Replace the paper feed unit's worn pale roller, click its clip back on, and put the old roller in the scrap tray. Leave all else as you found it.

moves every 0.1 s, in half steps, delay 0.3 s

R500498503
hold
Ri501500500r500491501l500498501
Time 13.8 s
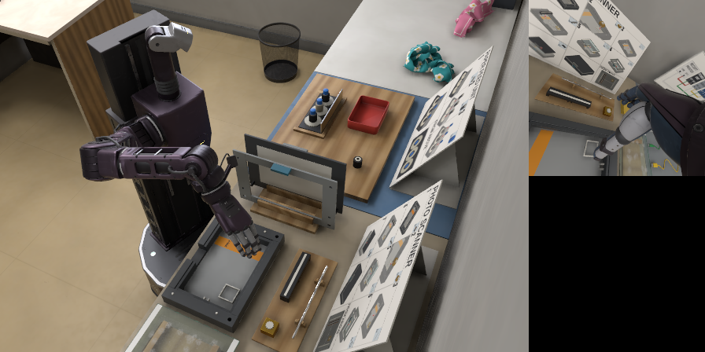C547 R474728418500600500568500426081t513490603i518589604m503590605r489590602l476588586e395699454

Rm501500500r500464495l502480506
Ri502500500m502500500r502446473l505455497
Rr502456456l506448473
Rl504466460
hold
Rl500500487
Rr500500498l501500498
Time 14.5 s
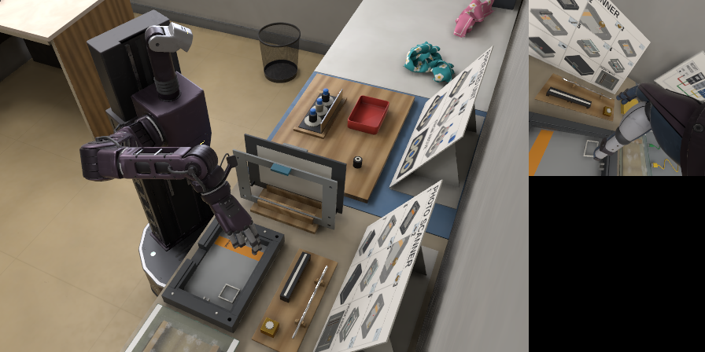C547 R474728418500600500568500426081t513490603i520589604m505590605r491537578l480544583e395699454

R500494503r500500498l500500498
R500482503e500484500
R500466503r500500498e500468500
R502452504e500458500
R500446503e501454501
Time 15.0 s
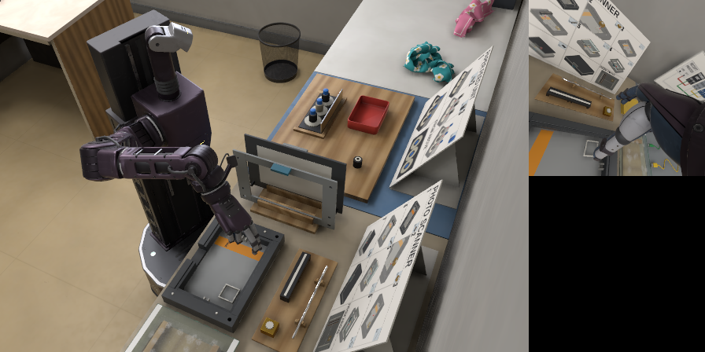C547 R474728418500600500568500426081t513489603i520589604m505590605r491533558l482532551e395698454

R500450503r500500499e500454500
R500454503e500454500
R500456503e500458500
R501458501e500460500
R501458501e499460499
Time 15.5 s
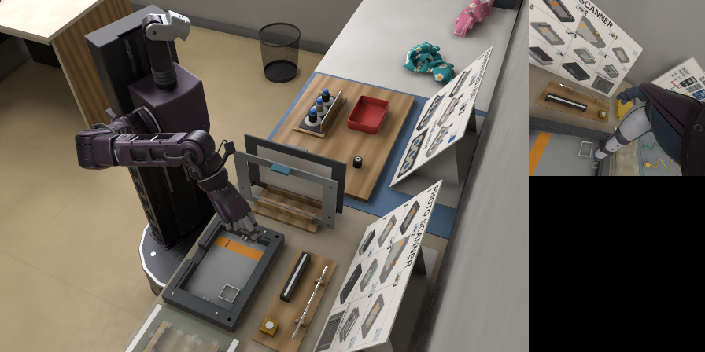C547 R474716418500600500568500426081t513489603i520589604m505590605r491533556l482532550e395686454

R500458503e499458499
R500466503e496460499
R500480503e497472497
hold
hold
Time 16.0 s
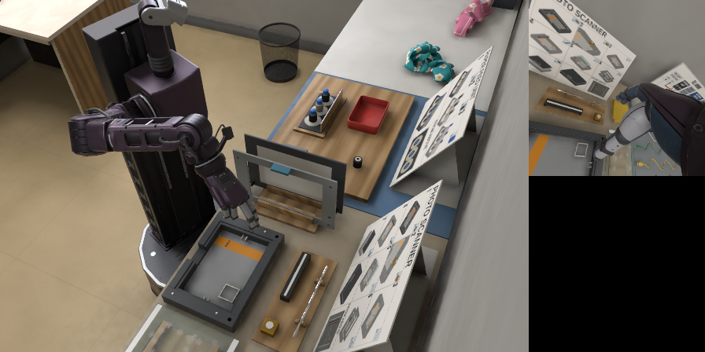C547 R474705418500600500568500426081t513489603i520589604m505590605r491533556l482532550e395676454

hold
hold
hold
B499503502
B497509506
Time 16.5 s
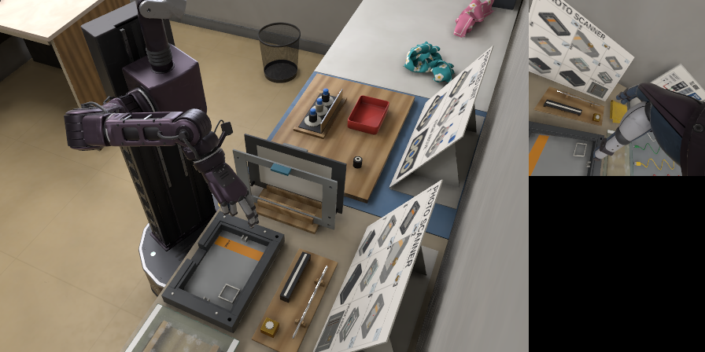C547 R474704418500600500568500426081t513489603i520589604m505590605r491533556l482532550e395674454

B493519512
B489529518
B486538523
B483546528
B480553533
R500498503 B477558537
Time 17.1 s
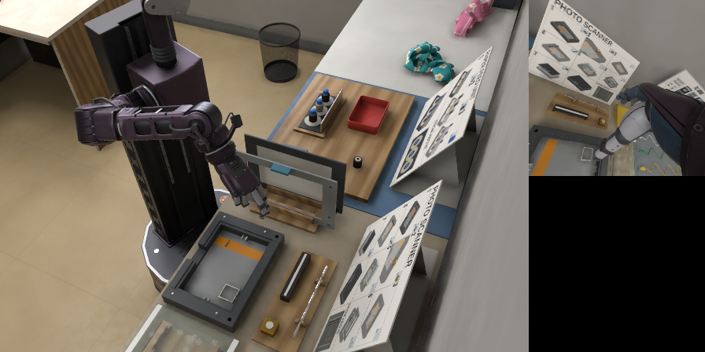C547 R484704429500600500570500429081t513489603i520589604m505590605r491533556l482532550e406674464

B476562539
B474565541
B474566541
B474567542
B476564540
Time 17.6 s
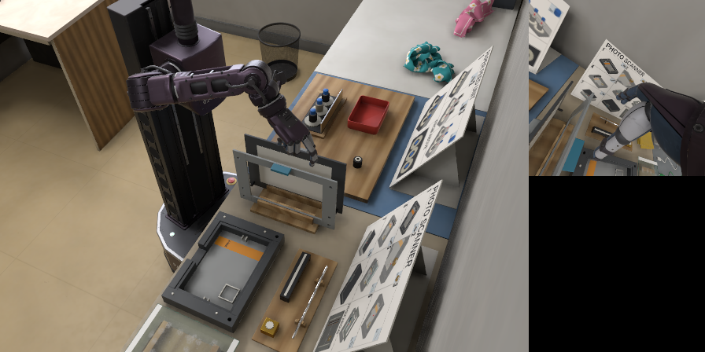C547 R513703468500600500579500439081t513489603i520589604m505590605r491533556l482532550e431674494

B476561538
B478557536
B481549531
B483544528
B486536522
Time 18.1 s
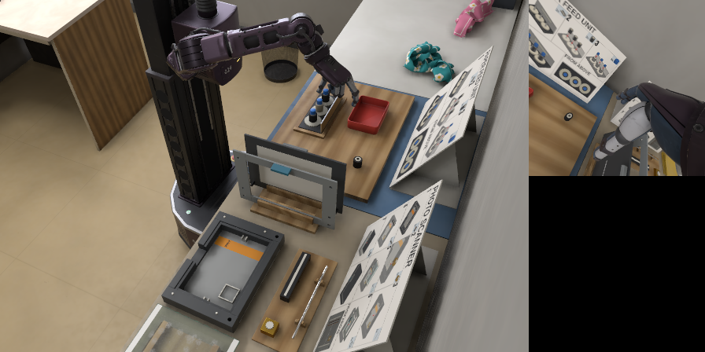C547 R537704512500600500586500450081t513489603i520589604m505590605r491533556l482532550e451674523

B491526516
B494516510
hold
hold
hold
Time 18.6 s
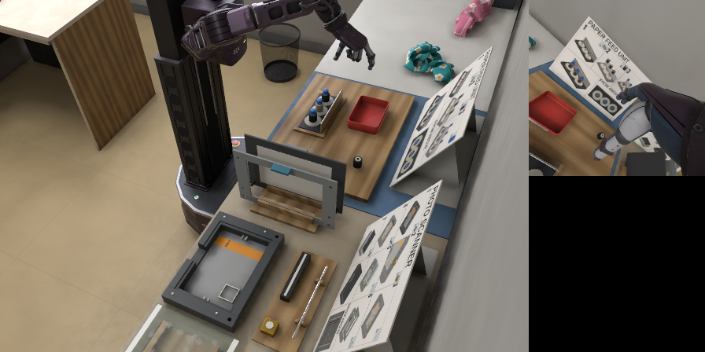C547 R551703547500600500591500458081t513489603i520589604m505590605r491533556l482532550e464674549

hold
hold
hold
hold
hold
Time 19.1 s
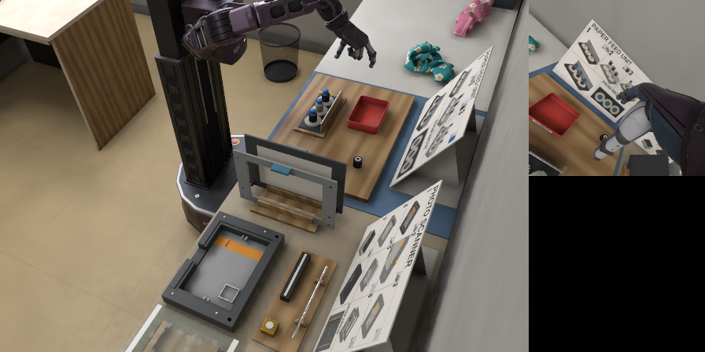C547 R551704547500600500591500458081t513489603i520589604m505590605r491533556l482532550e464674550

R489512514500496500500t500511501i500486501m500488500
R477528530500492500500t500512501
R467542543500490500500t500513501i500487500m500488500
R459552552500488500500t500512500i500490500m500488500
R457558558500486500500t500512500i500488500m500488500
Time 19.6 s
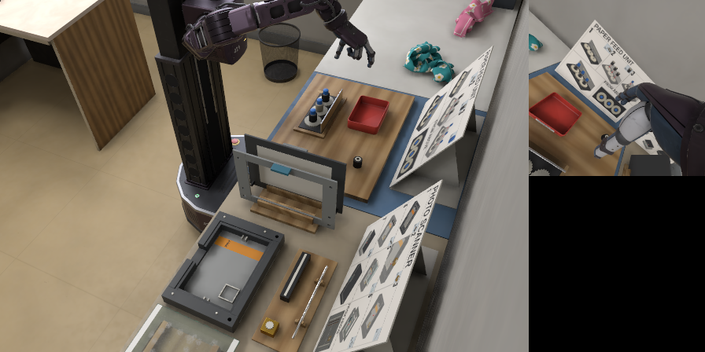C547 R549706550500600500592500461069t513498605i520578606m505581605r491533556l482532550e462675548

R454562561500486500500t500512500i500488500m500488500e467510483
R454568561501486501500t500511500i500489500m500488500e471510484
R454570558501486501500t500510500i500495500m500495500
R461578551501486501500t500503500i500496500m500495500
R467582543500486500500t500503500m500497500
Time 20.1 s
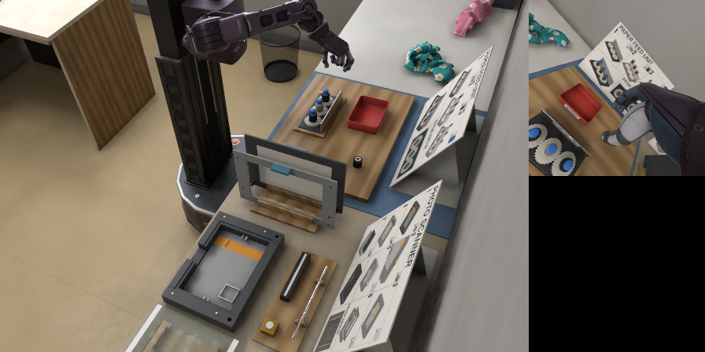C547 R538722564500600500596499472035t513515605i520561605m505564605r491533556l482532550e453677543

R476580532500486500500t500505499i500495499m500495499r500501499l501500499
R485570522501488501500t500502500i500499500m500498500e507522490
R492556512i500501500e508520491
R496540507e508524488
R499520504500498500500i500501500l500500501e504520490
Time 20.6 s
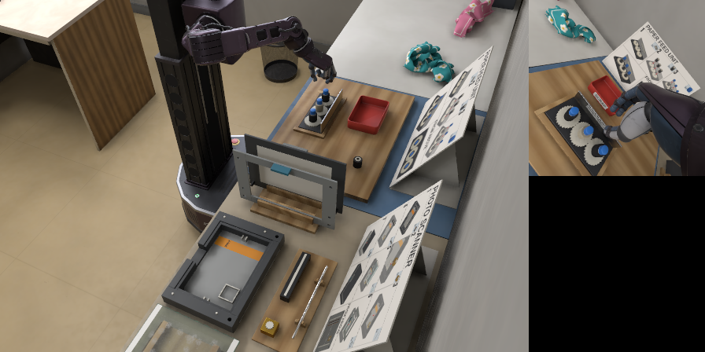C547 R530742574500600500599500483022t513522604i520556605m505557605r491534555l482532550e453684539

R500508503
hold
hold
hold
hold
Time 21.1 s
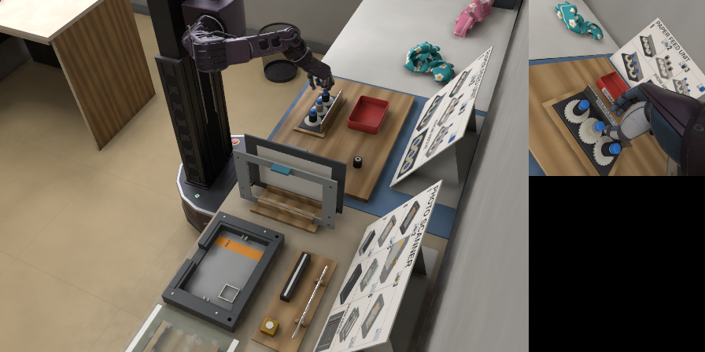C547 R530747574500600500599500485024t513521605i520558605m505557605r491534555l482533550e454687538

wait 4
R499498504
hold
hold
hold
R500518500
R500536497
R500548497
R499550499
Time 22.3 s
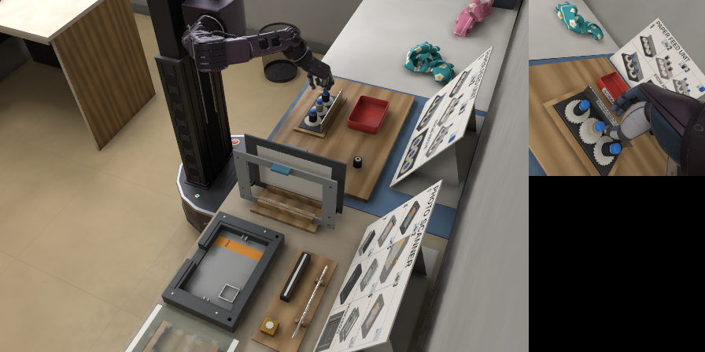C547 R530748574500600500599500485024t513521605i520558605m505557605r491534555l482533550e454688537

R500544500e508540488
R499532501500502500500e507536490
R499518501
R500506503
hold
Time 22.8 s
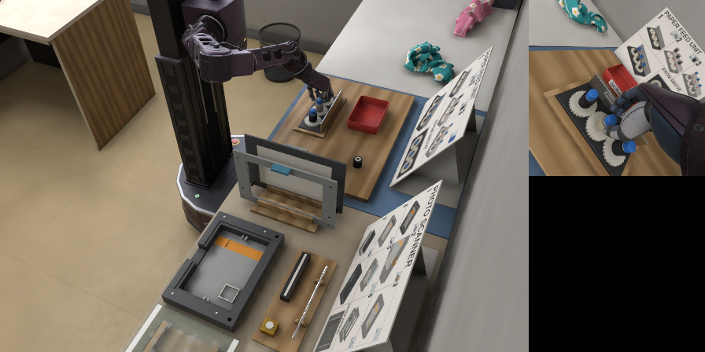C547 R529760574500600500599500485024t513521605i520558605m505557605r491534555l482533550e457696535

hold
Rt500506500i500495500m500495500
hold
Rt500506500i500495500m500494500
Rt500506500i500495500
Rt500506500i500495500m500499499
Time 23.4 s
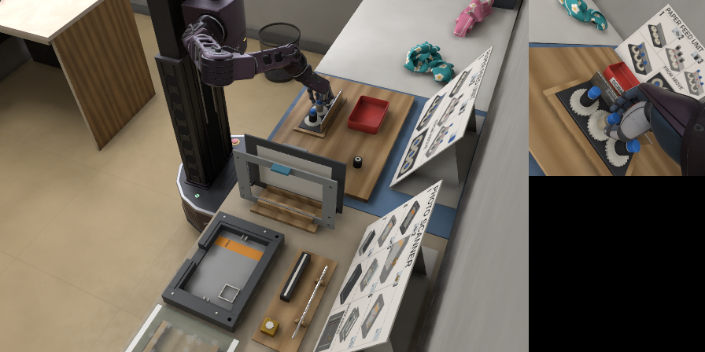C547 R529761574500600500599500484019t513523605i520555605m505555606r491534555l482533550e457696535

R499502501t500501499i500494500
R499504501t501509497i499497499m500494498l500500499
Rt502516494i498493497m500490496r500500498l500500498
Rt503523491i498491496m499487495l501500498
R499504501r500500498l501500498
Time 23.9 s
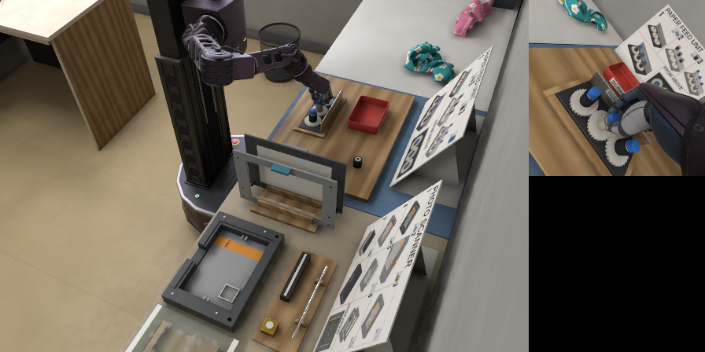C547 R530761574500600500599500484013t512527605i520551606m505554606r491534555l482533550e457696535

R499506501r500500498l501500498
Rt503521492r500500498
Rr500500498l500500498
R501504501500500508500
R501504501500500514500r500500498l500500498
R503504500502500518500
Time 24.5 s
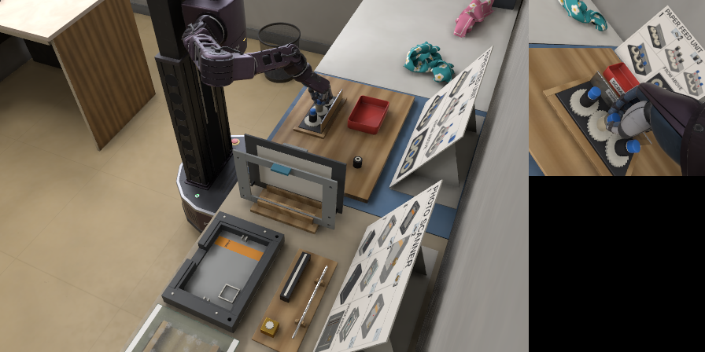C547 R530761574501600500599500485011t512528604i520550605m505554606r492534552l483533547e457697535

R503504500502500518500
R503506500502500518500r500501498l500501499
R503506500502500518500
R503506500503500520500
R501504501502502518500
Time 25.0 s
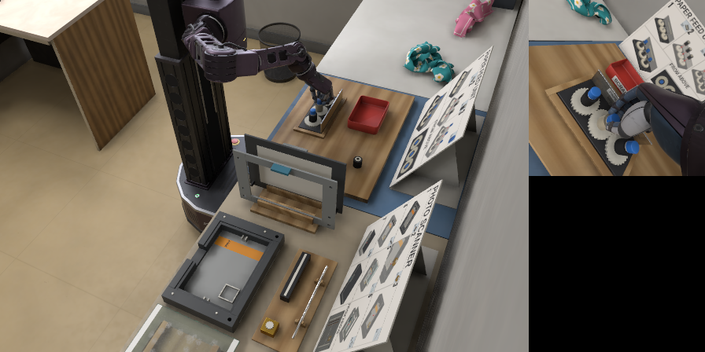C547 R530761574489599501598511485012t512527605i520549605m504553606r492534550l482533545e461694537

R500504500502502513500t502523491r500501499l500501499
R499506501
hold
hold
R496496502497500489500t500521492i499494498m501490496r500501499
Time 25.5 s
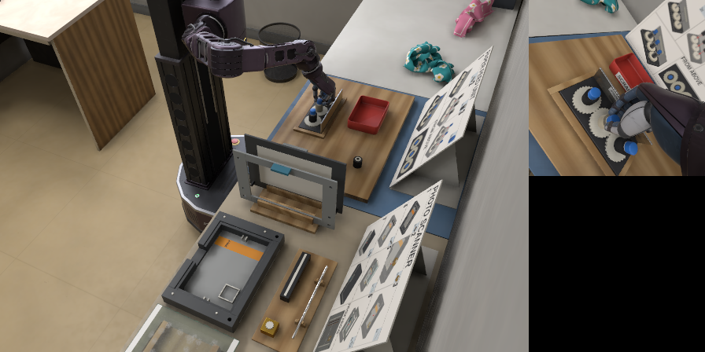C547 R530760574478597504596523485012t514526605i520549605m504553605r492535548l482534544e464693539

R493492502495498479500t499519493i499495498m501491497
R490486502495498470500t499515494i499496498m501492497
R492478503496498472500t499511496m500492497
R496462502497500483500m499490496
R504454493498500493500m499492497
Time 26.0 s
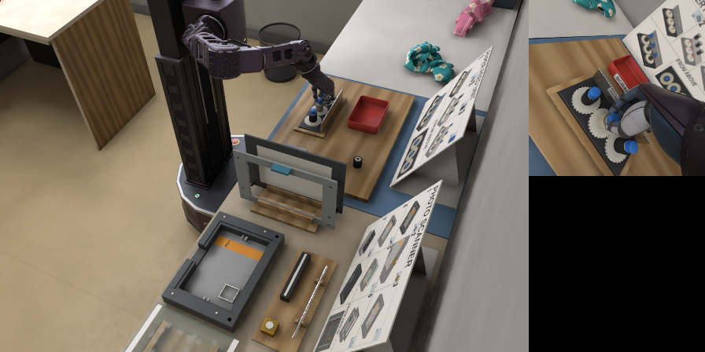C547 R530760573488599502598512485011t513529604i520551605m505554607r492536547l482535543e459694536

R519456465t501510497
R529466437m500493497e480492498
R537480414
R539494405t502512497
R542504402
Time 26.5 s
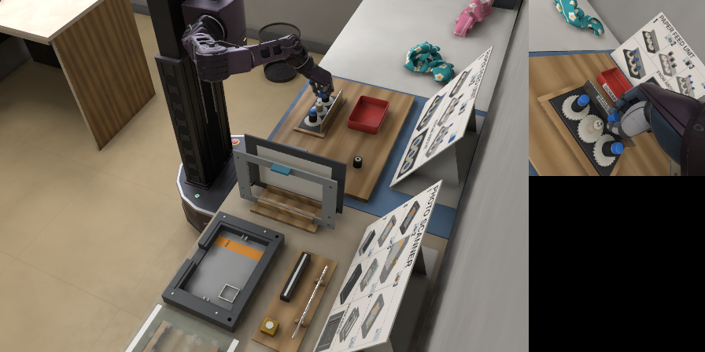C547 R532750569499600500599501485010t512529604i520550605m505552606r492536547l482535543e453692535

R541514407
R533542424
R525572444e523534496
R512586470
R503580491
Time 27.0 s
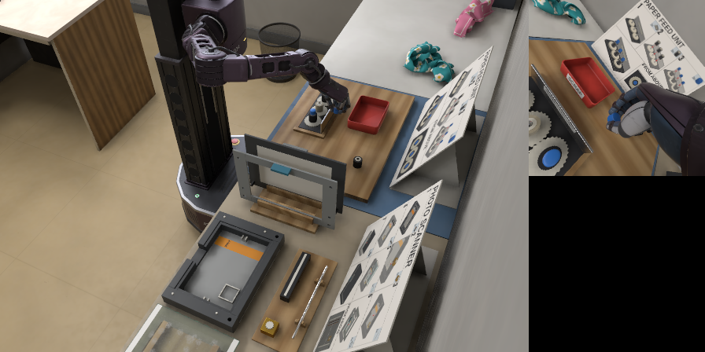C547 R542751544499600500599501486010t512529605i520550605m505552606r492536547l482535543e455698534

R497566503e504540493
R499546504e503534494
R499524504
hold
hold
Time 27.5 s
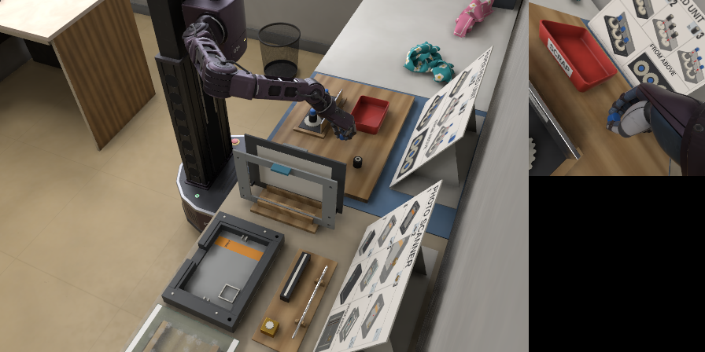C547 R544770538499600500599501486010t512529605i520550605m505552606r492536547l482535543e458707533

hold
Rt501509497i499496499m500494498
R499496501t500503499i500499500m500498499
R499494501t500499500i500501500m500501500
R500488503t500497500i500503500m500503500
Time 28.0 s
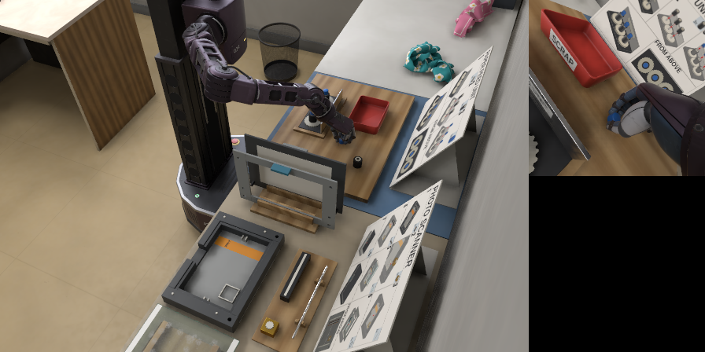C547 R544772539499600500599501485010t512529605i520550605m505552606r492536547l482535543e458708532

R500470503t500495500i500505500m500505500
R500446503t501487500i500514500m500512499r500498502l500500501
R497420509t501489500i500510500m500509499r500499503l500499505
R494406519m500505499r500498506l500499504
R480416547t500498500r500500504l500499502
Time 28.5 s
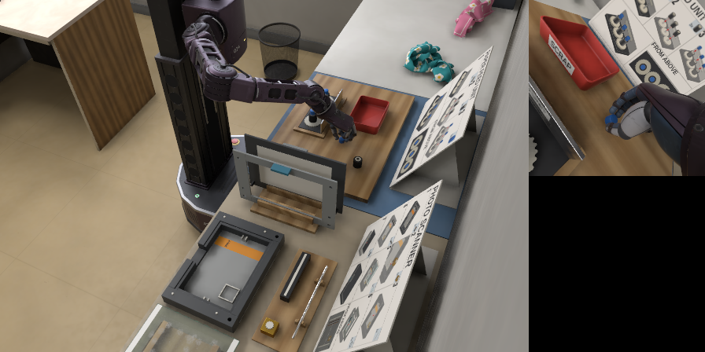C547 R544766538499600500599501485022t512523605i520556605m505558606r492536547l482535543e457706532

R469440577m500499500r500500502l500500501e479462505
R459470599500502500500r500500502l500500501e482468505
R455492606e490478505
R454504608r500499503l501499503e500484506
R459514602e513488507
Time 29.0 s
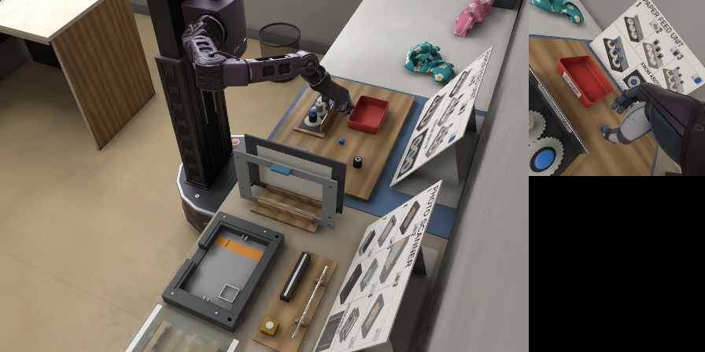C547 R539749552500600500599500485035t513515605i520563605m505563605r492535553l481533547e453697533

R471542574e520506502
R483568544e524524498
R492568517e518530495
R497550506e508522494
R500526503
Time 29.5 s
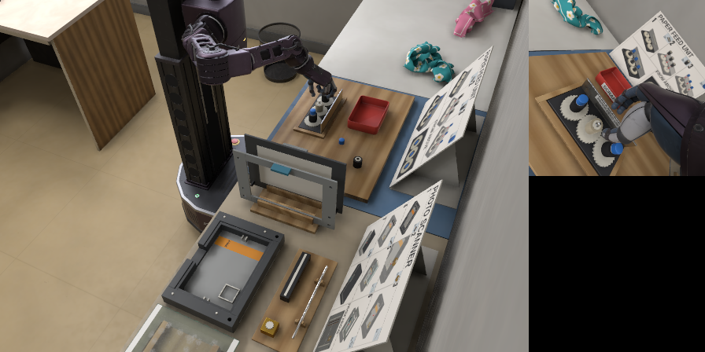C547 R530757573500600499599500484035t513516605i520563605m505563605r492534556l482532550e456697534

hold
R500500503
hold
Rt500506499i500496500m500495500
R499500501
R499502501t500505500m500495500
Rt500503500i500496500m500495500
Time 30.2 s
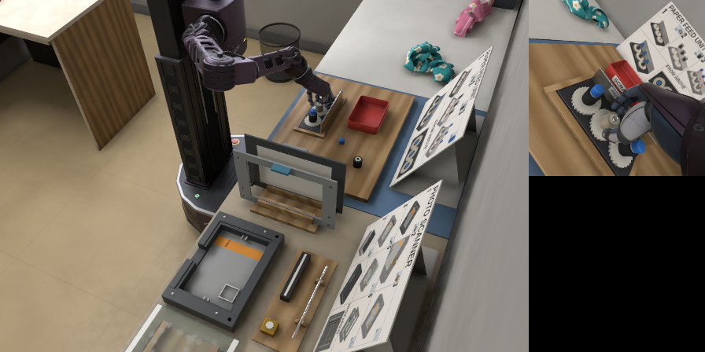C547 R530763574499600500599501485035t513516605i520563605m505563605r492534556l482532550e458700534

Rt500503500i500496500m500495500
Rt500504500m500495500
Rt500499500i500496500m500501500
Ri500496500
Rt500501500i500500501m500498499
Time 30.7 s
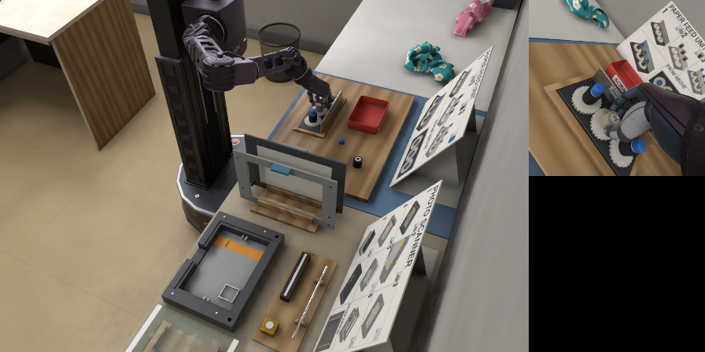C547 R530764574499600500599501485022t513522604i520556605m505556606r492534556l482532550e458700534

Rt500506499i499499500m500495499r500500499l500500499
Rt501511498i499498499m500493498r500500498l500500498
R500496503t501509498m500495498r500500497
R500474503i500497499m500495498l501500498
R500448503t500508498r500500498l501500498
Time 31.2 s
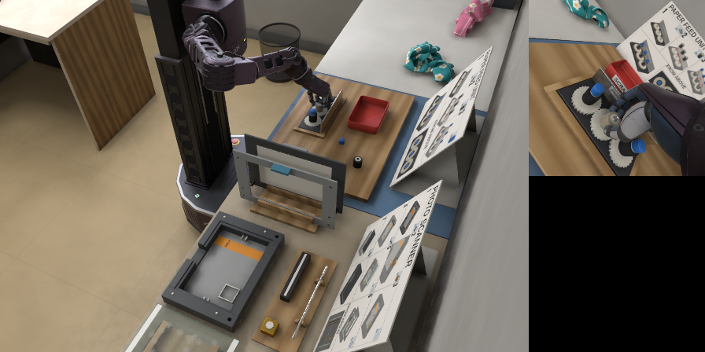C547 R530764574499600500599501485021t513522605i520555606m505556606r492534555l482532550e458700534

R501422501500500497500r500500498
R511410500r500500498l500500498
R545424493e513462518
R579454486r500500498l500500498e548474525
R603480481m500494498r500500498l500501498e566488529
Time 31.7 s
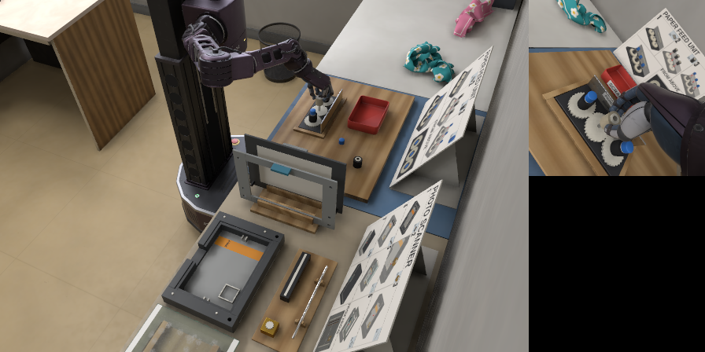C547 R530752573500600500599500485020t513523604i520555605m505555605r492534552l483533547e455694535

R610492479t500510498i499496499e575500532
R611502478t500511497i499495499m500493498r499501498e578512534
R605512478l500501499e578524534
R584542483e566534529
R560572488t501511497r500501499
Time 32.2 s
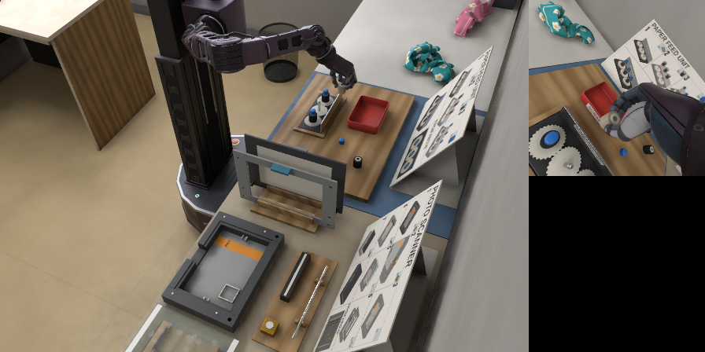C547 R552743569499600500599501485020t513523604i520555605m505555605r492533549l482533544e471691543

R531588493
R511588500
R500572503
R497552503
R499528501
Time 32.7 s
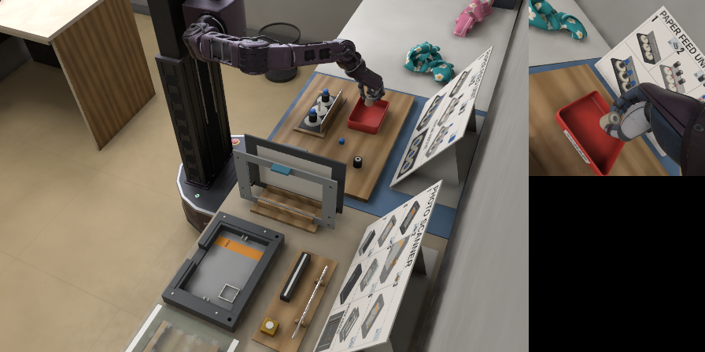C547 R569758565500600500599500485019t512523604i520554605m505555606r492535547l482534543e483702547

hold
hold
hold
R499496501t500506499i500498500m500496499
Rt499500500i500499500m500499500
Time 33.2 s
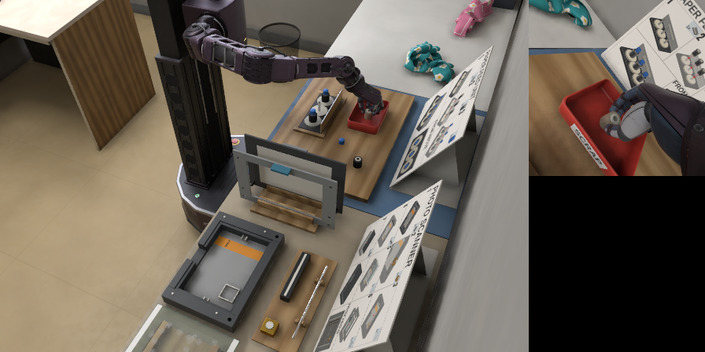C547 R569767565500600500599500485019t513523604i520554605m505555606r492535547l482534543e484705547

R500494503t500498500i500502500m500502500
R499488504t500496500i500504500m500504500
R497468503t501493500i500509500m500508500r500500501l500500501e496478502
R496448496t500494500i500507500m500507500l500499503e492470500
R491440469t500497500m500504500r500499505e477474489
R481446441i500501500m500500499r500499504l500499505e465486478
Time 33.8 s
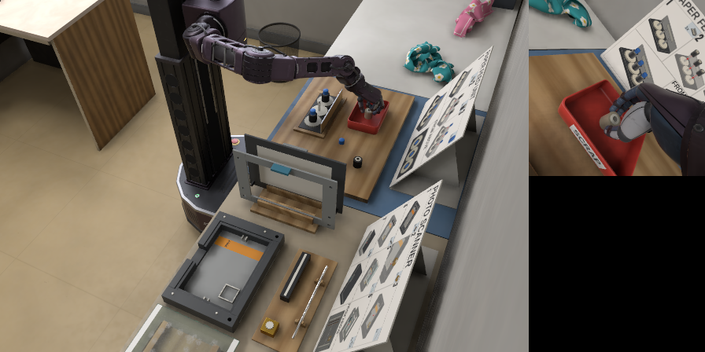C547 R569765566500600500599500485025t512520605i520557606m505558606r492535547l482534543e484704547

R473468415e457498470
R471486399r500500502
R470498392r500500502
R468498391l501500501
R467500392r500500502
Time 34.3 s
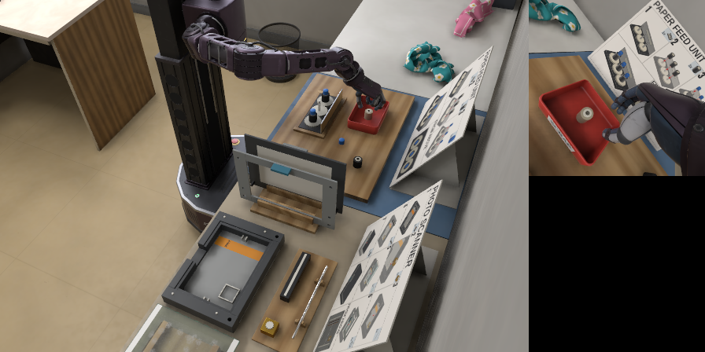C547 R565754551500600500599500485035t512516605i520563606m505563605r492534552l482533549e475701542

R467500395r500500502
R470508403e486520489
R476516417
R484526447
R492532476
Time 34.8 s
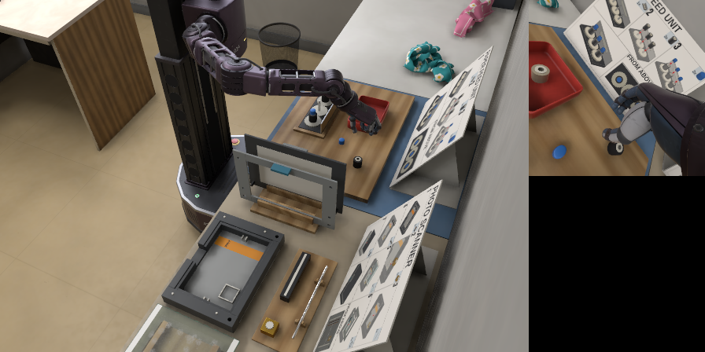C547 R557754523500600501599500485035t512516605i520563606m505563605r492534555l482533550e468708536

R497520494
hold
hold
hold
hold
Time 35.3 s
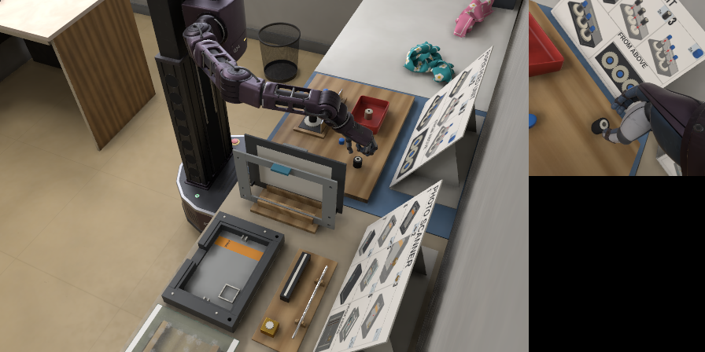C547 R554760513500600500599500485035t512516605i520563606m505563605r492534555l482533550e468712536

R497516503
R494534503
R496540502
R499530501
R500516503
hold
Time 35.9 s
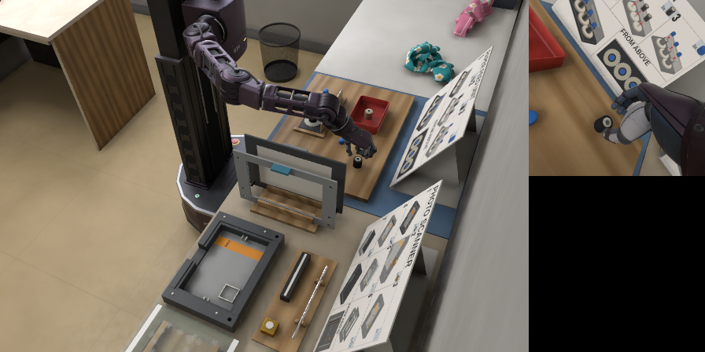C547 R554765513500600500599500485035t512516605i520563606m505563605r492534555l482533550e467714535

R497498503
hold
hold
hold
hold
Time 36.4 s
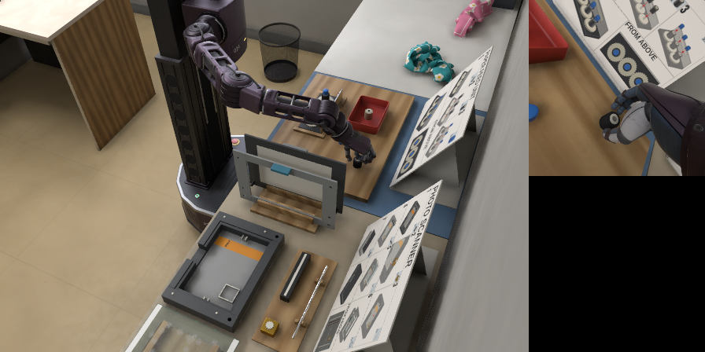C547 R554768513500600500599500485035t512516605i520563606m505563605r492534555l482533550e468715535

R499500501t500505500i500494500m500495500
hold
R500500503t500505500i500494500m500495500
Rt500505500i500493500m500495500
Rt500505500i500494500m500495500
Rt500505500m500495500
Rt500503499i499497499m500499499
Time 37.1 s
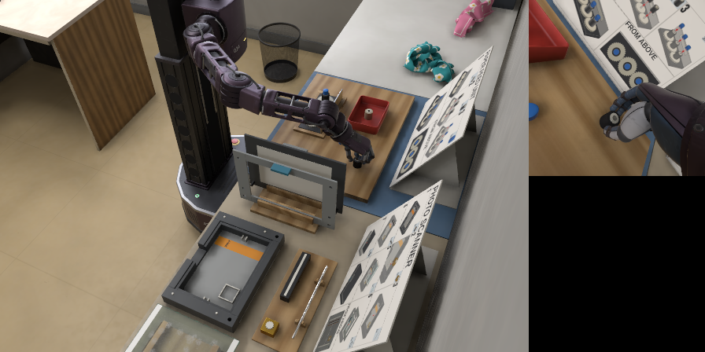C547 R554768513500600500599500485023t513521605i520556606m505557605r492534555l482533550e468715535

Rt501508497i499495498m500498498r500500499l500500499
Rt501512497i498493498m500496498r500500497l500500498
Rt501513497i499493498
Rm500495499l501500498
Ri499492498r500500498l501500498
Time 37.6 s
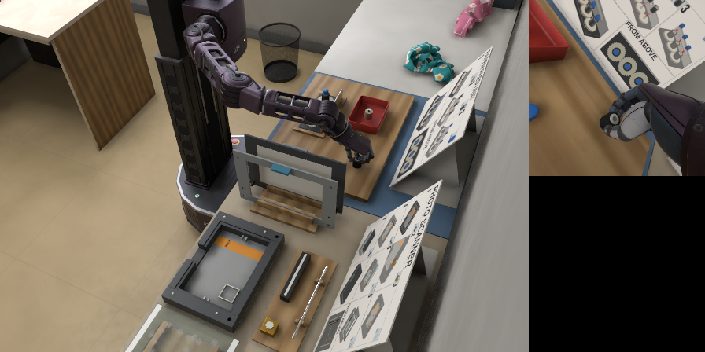C547 R554768513500600500599500485020t513522604i520554606m505555605r492534554l482533549e468716535

Rr500500498
R497498503r500500498l500500498
hold
Rt502512497r500500498l500500498
hold
hold
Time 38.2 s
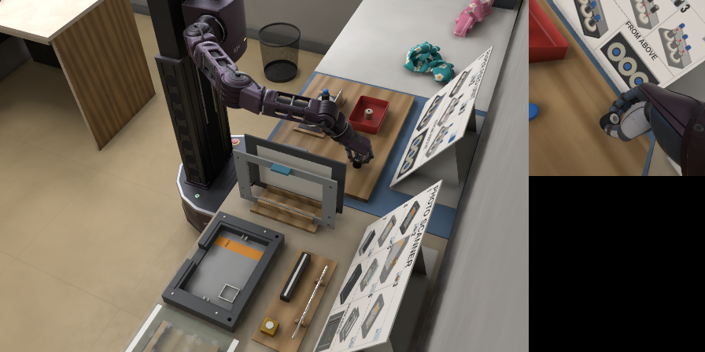C547 R553768513500600500599500485019t512523605i520554606m505555605r492534551l483533546e467715535

R500474503r500501498l500501499
R499446504
R497420506e496458502
R493408516500498500500
R486414541r499501499l500501499
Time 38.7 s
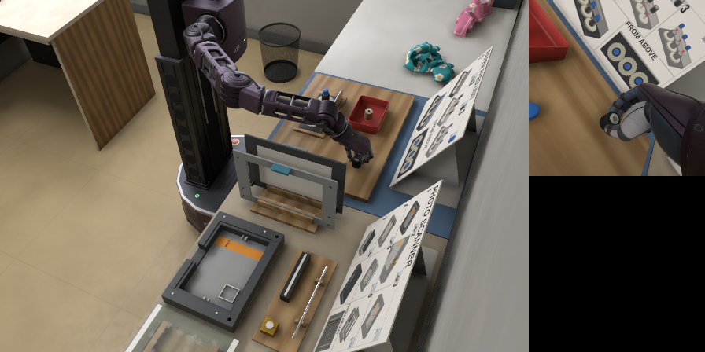C547 R554765513500600500599500485019t513523605i521554606m505555605r492534548l482534544e467713535

R474432569
R465462590
R459484602
R458498606e459478494
R458500606
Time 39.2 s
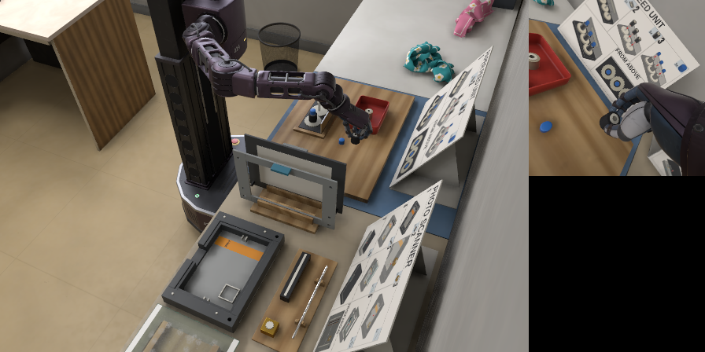C547 R550746522500600500599500485019t513523605i520554606m505555605r491535547l482535543e459702534

R460500607
R458500609
R458500609
R458502606
R463510595e512484508
